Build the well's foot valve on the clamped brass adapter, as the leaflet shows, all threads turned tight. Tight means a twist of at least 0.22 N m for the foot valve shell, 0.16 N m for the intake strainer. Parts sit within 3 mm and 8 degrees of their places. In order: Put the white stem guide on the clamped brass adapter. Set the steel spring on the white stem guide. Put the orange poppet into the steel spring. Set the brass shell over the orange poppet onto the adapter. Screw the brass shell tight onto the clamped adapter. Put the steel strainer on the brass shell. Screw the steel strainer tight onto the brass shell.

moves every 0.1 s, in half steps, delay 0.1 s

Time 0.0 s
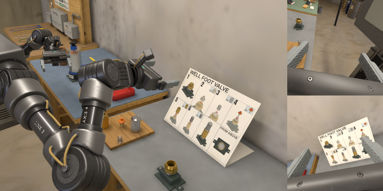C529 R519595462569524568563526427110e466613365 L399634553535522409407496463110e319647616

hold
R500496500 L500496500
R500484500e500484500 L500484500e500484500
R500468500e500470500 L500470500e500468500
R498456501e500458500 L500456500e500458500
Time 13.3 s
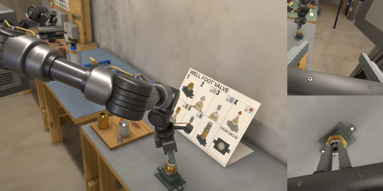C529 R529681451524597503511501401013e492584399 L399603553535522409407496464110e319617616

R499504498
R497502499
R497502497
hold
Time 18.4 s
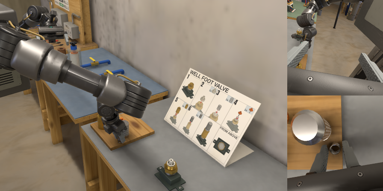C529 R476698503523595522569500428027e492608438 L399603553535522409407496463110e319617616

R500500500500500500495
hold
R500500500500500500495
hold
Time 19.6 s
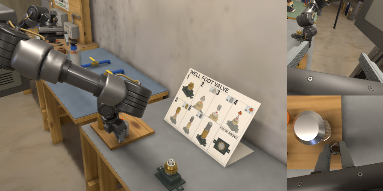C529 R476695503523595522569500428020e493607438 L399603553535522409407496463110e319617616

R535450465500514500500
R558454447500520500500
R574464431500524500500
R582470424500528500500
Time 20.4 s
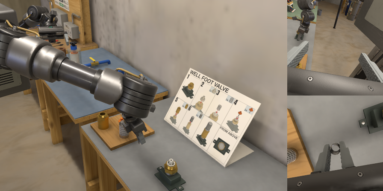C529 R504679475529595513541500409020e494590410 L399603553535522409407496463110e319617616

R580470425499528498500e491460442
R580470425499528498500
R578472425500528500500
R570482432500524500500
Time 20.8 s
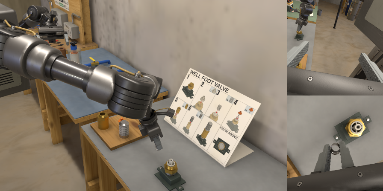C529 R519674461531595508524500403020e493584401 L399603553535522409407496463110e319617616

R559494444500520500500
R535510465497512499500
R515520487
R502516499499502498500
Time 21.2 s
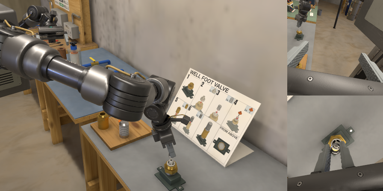C529 R529675451532595503512500401020e490582396 L399603553535522409407496463110e319617616

hold
hold
hold
R500508500
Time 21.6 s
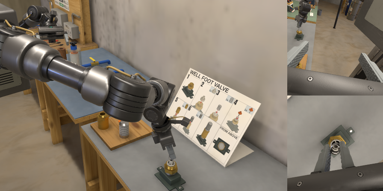C529 R529675451532595503511500401020e490583396 L399603553535522409407496463110e319617616

R498516501501500502500
R498522501
R500522500
R500520500
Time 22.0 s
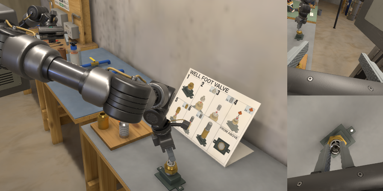C529 R529679451531595503511500401020e490584396 L399603553535522409407496463110e319617616

R500514500500500500515
hold
R498502501
hold
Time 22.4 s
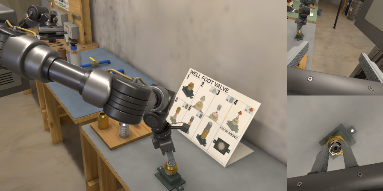C529 R529681451531595503511500401034e491585397 L399603553535522409407496463110e319617616

hold
hold
R500488500
R498474501500498500500
R491456511500496500500
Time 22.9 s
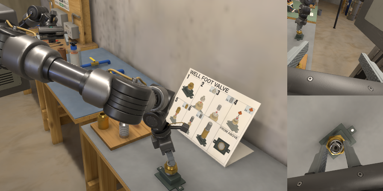C529 R529680451531595504511500401035e490584396 L399603553535522409407496463110e319617616

R482446527500492500495
R464462556499484498500
R447490581499476498500e519504544
R438504592500472500500
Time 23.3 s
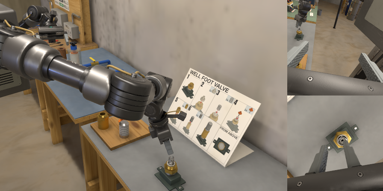C529 R523672459532595506520500402030e493583401 L399603552535522409407496463110e319617616

R437506595500472500500
R438506592500474500500
R436504593502472499500
R436504593502472499500
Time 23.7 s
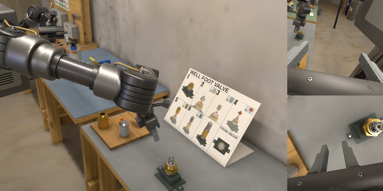C529 R510673480530595513539500408030e497587416 L399603553535522409407496463110e319617616

R438506591499474498500e512514585
R438506592500474500500
R437504595502472499500
R436504593502472499500
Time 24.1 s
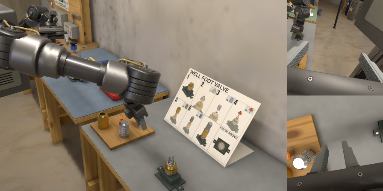C529 R499674497528594518555500416030e498589429 L399603553535522409407496464110e319617616

R438504591500472500500
R436504591500472500500
R437506589502474499500
R445510580502476499500
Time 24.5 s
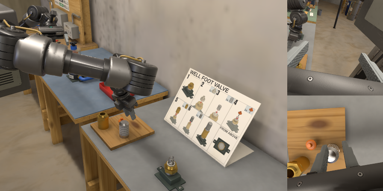C529 R484675520523594525573500431030e496594453 L399603553535522409407496463110e319617616

R455516566502480499500e481512561
R472522541500488500500
R489522516
R499514503
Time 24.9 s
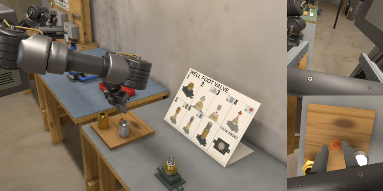C529 R476679532520594527580500441030e493597462 L399603553535522409407496463110e319617616

R499506498502500499500
hold
hold
R500508500
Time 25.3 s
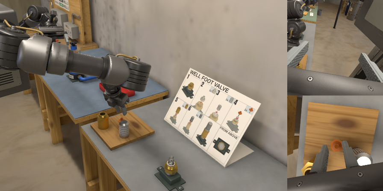C529 R476680532521594528580500441030e493598462 L399603553535522409407496463110e319617616

R500520500
R499530498
R501536497
R499532498
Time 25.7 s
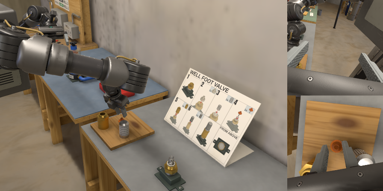C529 R476685532521594528580500441030e491601461 L399603553535522409407496463110e319617616

R500520500
R500510500
hold
hold
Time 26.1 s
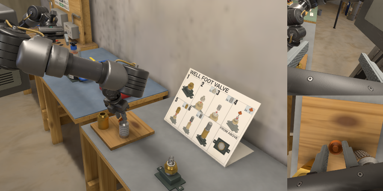C529 R476689532521594528580500441030e491603461 L399603553535522409407496463110e319617616

R500498500500500500493
hold
R498498501500500500493
R500500500500500500493
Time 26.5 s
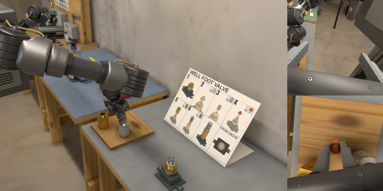C529 R476689532521594528580500441022e491603461 L399603553535522409407496463110e319617616

R500500500
R500500500500500500494
hold
R500500500500500500496
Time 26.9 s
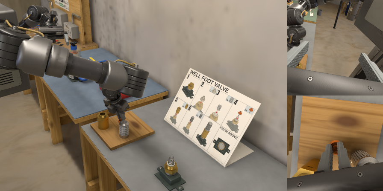C529 R476689532521594528581500441011e491603461 L399603553535522409407496463110e319617616

hold
R500500500500500500496
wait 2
R500488500
R499472498
R501446497
R503426495500502500500
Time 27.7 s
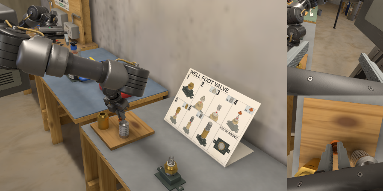C529 R476685531521594528581500441011e492600461 L399603553535522409407496463110e319617616

R516414478500506500500e524426496
R532416456500514500500e532402481
R549440431498520501500e531414454
R557468413498524501500e524452427
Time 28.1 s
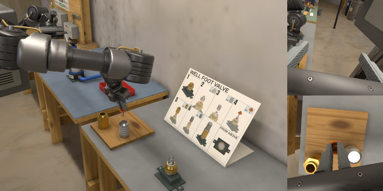C529 R480668525523593527576500435011e498583456 L399603553535522409407496463110e319617616

R565482404500528500500e518474410
R565488404500528500500e514482404
R566488406498528501500e509482406
R564488409498528501500
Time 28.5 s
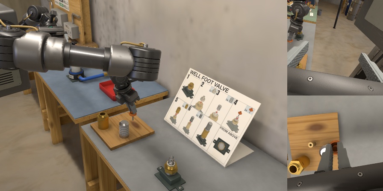C529 R494664505527594522562500422011e500579436 L399603553535522409407496463110e319617616

R564486409500528500500
R562488408500528500500
R563488405500528500500
R563488405500528500500
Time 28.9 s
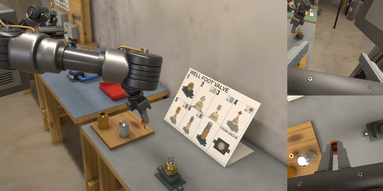C529 R505661488530594516547500412011e499577421 L399603553535522409407496463110e319617616

R564488407500528500500
R564488407499528498500
R564488407499528498500e477482432
R561494410500526500500
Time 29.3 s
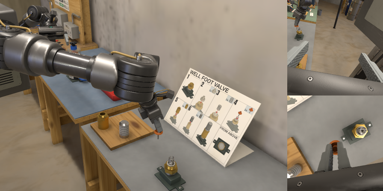C529 R519659467533594510527500404011e495574403 L399603553535522409407496463110e319617616

R546518430500520500500
R531544454500514500500
R516546478
R504534494
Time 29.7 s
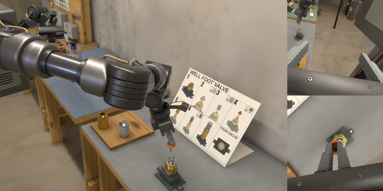C529 R529664451534594504512501401011e491575394 L399603552535522409407496463110e319617616

R498516501
hold
hold
hold
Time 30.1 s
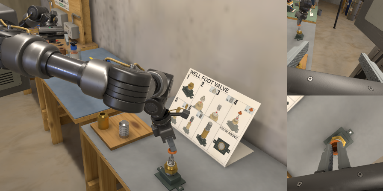C529 R529667451534594505512501401011e491576394 L399603553535522409407496463110e319617616

R500506500
R500512500
R500518500
R500520500
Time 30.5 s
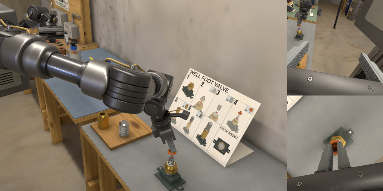C529 R529668451534594504512500401011e491576394 L399603553535522409407496463110e319617616

R500520500
R500520500
R500516500
R500512500500500500515
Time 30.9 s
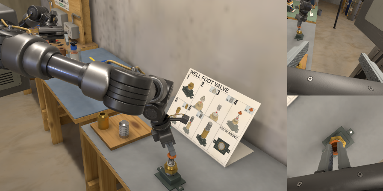C529 R529673451534594504512500401011e491578396 L399603553535522409407496463110e319617616

R498506501
hold
hold
hold
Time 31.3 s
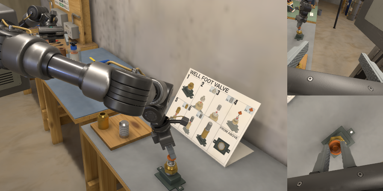C529 R529674451534594504512500401026e491579396 L399603553535522409407496463110e319617616

hold
R500488500
R499474503
R484462516499496503500
R467458532499490504540
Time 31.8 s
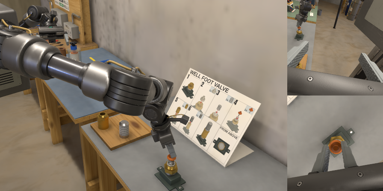C529 R529671451534594504512500401026e491577395 L399603553535522409407496463110e319617616

R445474556498482507540
R430494574496478508540
R422504583497474509528
R420506584497474511500
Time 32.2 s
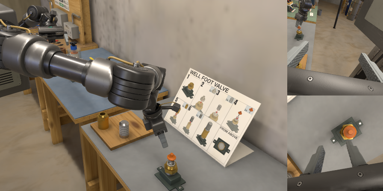C529 R517667464529596507525500403061e495578405 L399603553535522409407496463110e319617616

R420506582495474510500
R420506582495474510500e522504590
R422504581497474509500e515504594
R422504581495474510500e513494601
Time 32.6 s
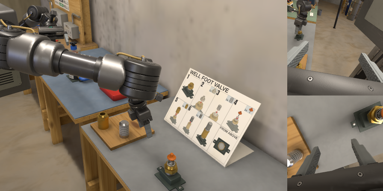C529 R500668482520598509544500410068e499579423 L399603553535522409407496463110e319617616

R420504582495474510500e508486611
R420504582494474508500e502482618
R421504579494476508500e493486616
R423504579494476508500
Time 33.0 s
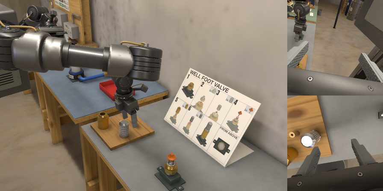C529 R485669498513599509558500419068e501577441 L399603553535522409407496464110e319617616

R421504579492474509500e477496613
R421504579492474507500e470484618
R423504579494474506500e462490612
R424506576494476506500e456504601
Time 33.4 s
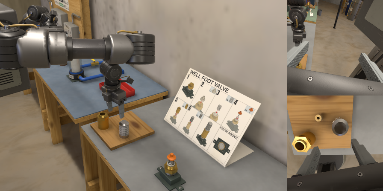C529 R467670517505600505574500433068e494575472 L399603553535522409407496464110e319617616

R431508570494478506500
R443514557493482504500
R465522535497488503500
R485524513
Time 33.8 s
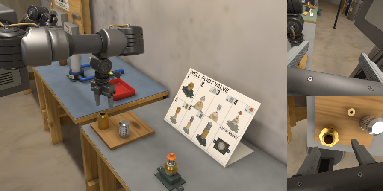C529 R454672530501600500583499444068e487577486 L399603553535522409407496464110e319617616

R498516501
R501506497500500500500
hold
hold
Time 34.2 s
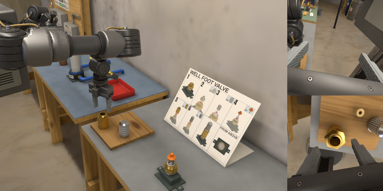C529 R453675531500600500584500446068e485579488 L399603553535522409407496463110e319617616

R498508501
R498516501
R500530500
R500540500
